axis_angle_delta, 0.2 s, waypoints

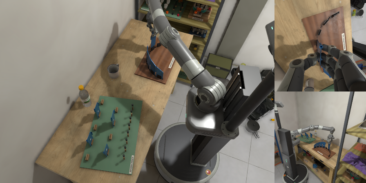R 434 -613 208, -10 7 -99, -83 55 12, 0, tips 0 -11 176, 30 11 178, 0 9 179, -30 9 178. Base. Camera 361 697 1338, 9 -55 -83, -99 -15 0

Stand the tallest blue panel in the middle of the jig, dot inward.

position: 0.0 0.1 0.6; rotation: 0.74 0.45 0.51 0.2; thumb: 0.0 1.7 -0.8; index: 0.0 -0.8 -0.3; middle: 0.0 -1.1 -0.4; ring: 0.0 -0.8 -0.3
base: 0.0 0.0 0.0
